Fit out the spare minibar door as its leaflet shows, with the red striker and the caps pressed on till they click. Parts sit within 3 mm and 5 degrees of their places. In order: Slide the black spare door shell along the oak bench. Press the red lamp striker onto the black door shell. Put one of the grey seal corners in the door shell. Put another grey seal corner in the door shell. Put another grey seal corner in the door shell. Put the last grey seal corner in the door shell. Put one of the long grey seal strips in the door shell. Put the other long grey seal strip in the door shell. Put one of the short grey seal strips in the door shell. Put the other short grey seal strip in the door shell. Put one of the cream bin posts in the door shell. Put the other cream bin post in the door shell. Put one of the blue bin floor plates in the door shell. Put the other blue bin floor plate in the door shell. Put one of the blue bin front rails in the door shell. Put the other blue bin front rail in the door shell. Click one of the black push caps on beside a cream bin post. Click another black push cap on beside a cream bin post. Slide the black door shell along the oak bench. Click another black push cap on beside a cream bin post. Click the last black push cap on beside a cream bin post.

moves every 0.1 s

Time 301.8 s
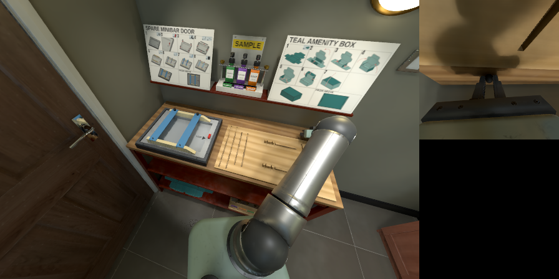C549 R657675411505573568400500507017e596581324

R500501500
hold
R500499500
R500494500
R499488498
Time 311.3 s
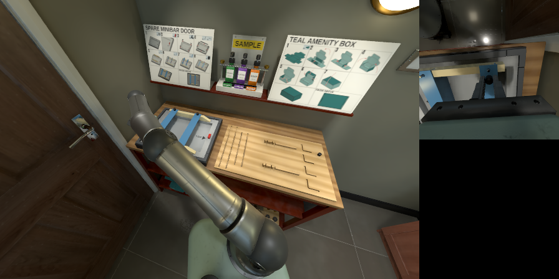C549 R418652390500600500405500530017e465584314

hold
hold
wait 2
R499502495
R497504491
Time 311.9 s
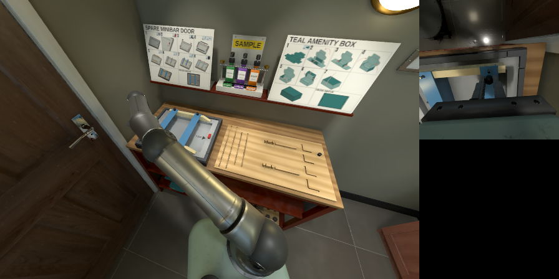C549 R418653389500600500405500530017e465583313

R497504492
R499505496
R500504498
R499503499
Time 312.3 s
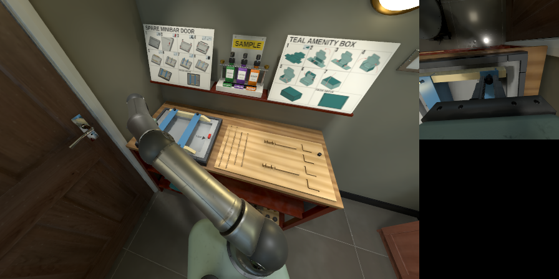C549 R417654387500600500405500530017e464582311

R499502500
R500503500
R500504500
R500506500
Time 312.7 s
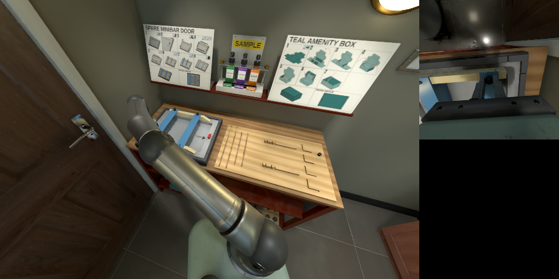C549 R417656387500600500405500530017e464583311

R500507500
R500507500
R500506500
R500508500
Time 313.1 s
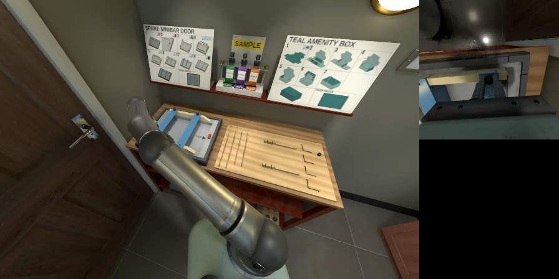C549 R417658387500600500405500530017e463583311

hold
R500506500
R500503500
R500499500
hold
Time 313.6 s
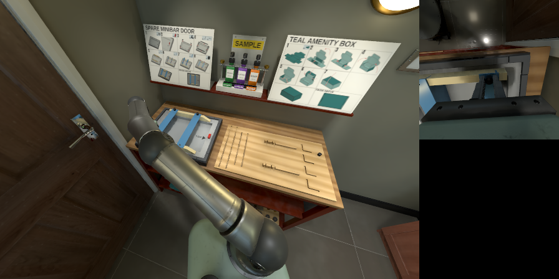C549 R417658387500600500405500530017e463583311

hold
R500498500500500500510
R500498500500500500508
hold
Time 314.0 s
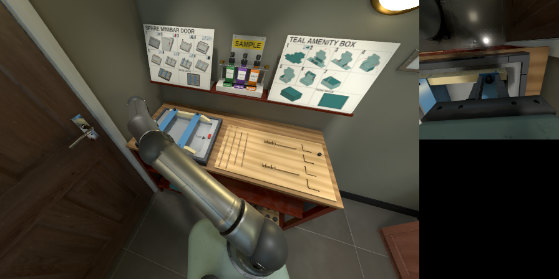C549 R417657387500600500404500530025e463583311

hold
R503495500
R506486500
R519483499
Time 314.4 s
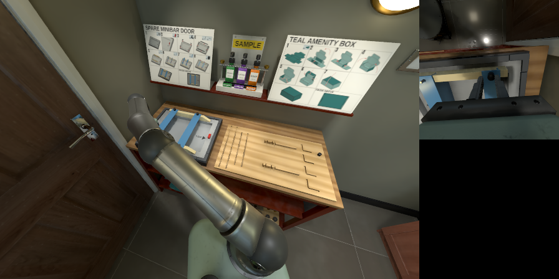C549 R419653387500600500404500530025e464581310

R539488497500499500500e508468485
R554493495500498500500e512463483
R561497495500498500500e516464486
R563499495500497500500
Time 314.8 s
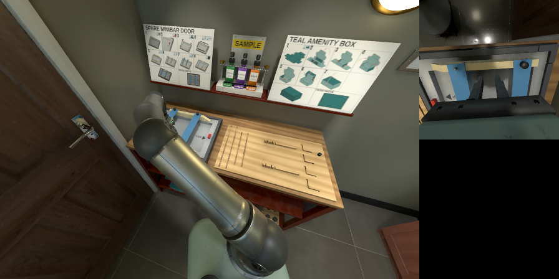C549 R443651385499600500404499527025e470565304

R564499495500497499500
R565499496500497499500
R564500496499497499500e523478499
R564500495499498500500e522481500
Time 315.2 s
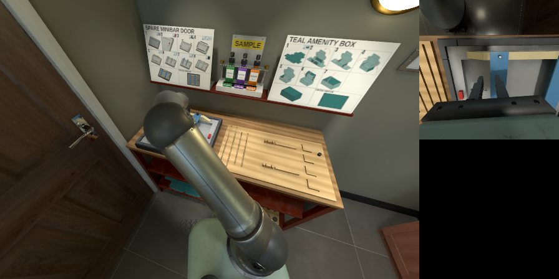C549 R472651383500600500403500522025e480553302

R564500495500497500500
R564500495500497499509
R564500495500497499500
R563500496500497500500
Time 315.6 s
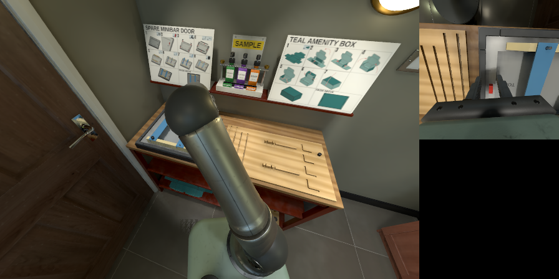C549 R501651380500600500402500518034e492545303

R564499495500497500500e524491507
R564500495500497499500
R563500495500496499500
R564500496499496499500
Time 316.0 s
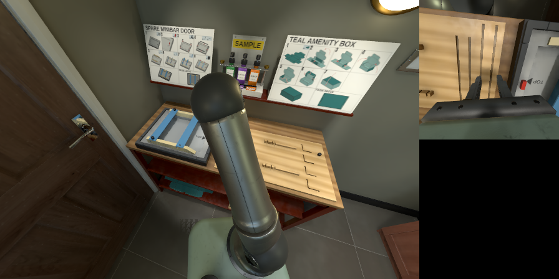C549 R529651378500600500401500512034e504541306

R563500495499497500500
R564500495500497500500e526499512
R564500495500497499500e525501513
R563500495500497499500e527503514
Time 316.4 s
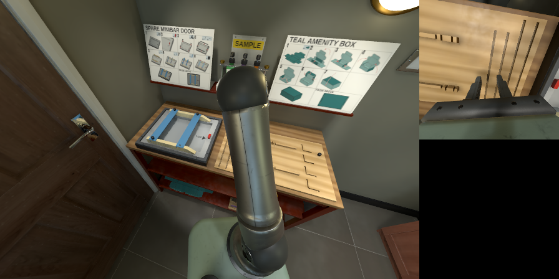C549 R558651376500600500400500507034e517541312

R564500495500497500500e529504514
R564500495500496500500e531506515
R563500496500496500500e531508515
R564500495500497500500e533510515
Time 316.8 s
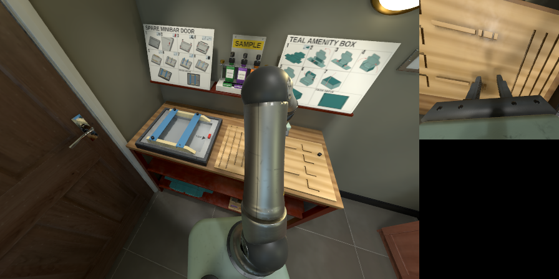C549 R586650374499600500400499501034e530543319

R564500495500497499500e534511515
R564500495500497499500e536513514
R563500496501497500500e538515513
R564501495501498500500
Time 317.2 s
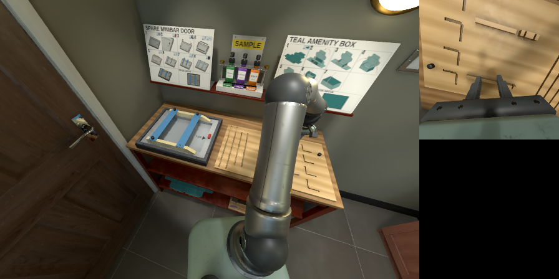C549 R612651372499600500400499497034e547549325

R564502495500498499500
R563504496500497499500
R563506495500497500500
R559509495500498500500e543530505
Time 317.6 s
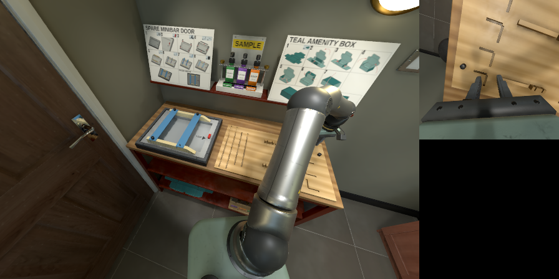C549 R643653369499600499400499493034e567560329

R553513496e539531504
R542516497501499499500e534528502
R532519497
R520518499501499500500
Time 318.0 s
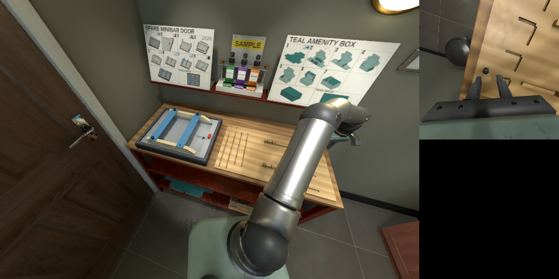C549 R661660368500600500400500491034e582573330

R510515500
R503510500500500499500
R500504501
hold
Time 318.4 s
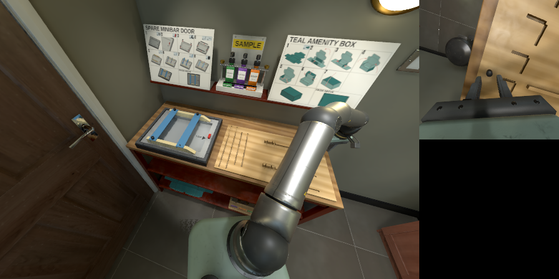C549 R662664368500600500400500491034e585576330

hold
hold
hold
R500509500
R500518500
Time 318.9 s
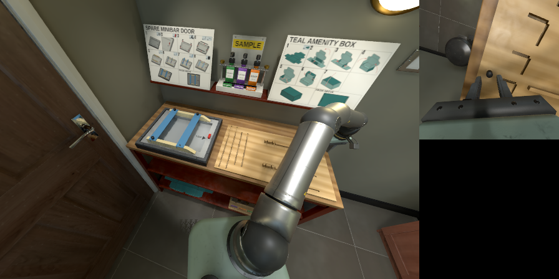C549 R662666368500600500400500491034e585577330

R500521500
R499517500
R500512500
R500508500500500500489
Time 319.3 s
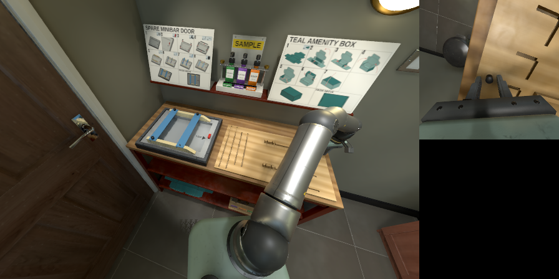C549 R662673368500600500400500491034e586580331

R500504500
hold
hold
R500500500500500500477
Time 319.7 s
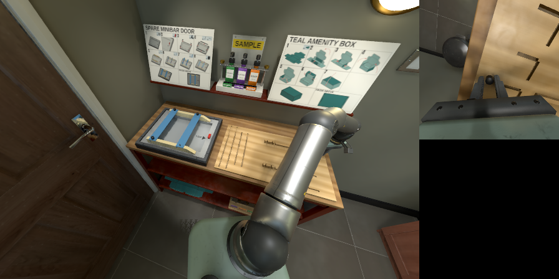C549 R662674368500600500400500491016e587581331

hold
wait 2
R500499500
R500494500
R499487500
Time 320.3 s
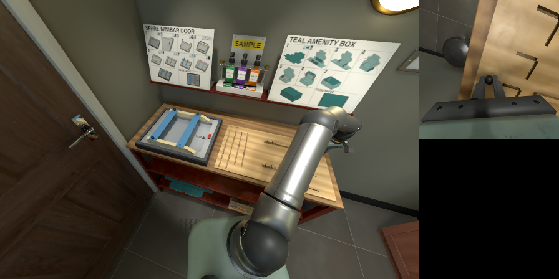C549 R662672368500600500400500491017e586580331

R496479500
R490473500
R474470501e474473500
R457471502e461465500
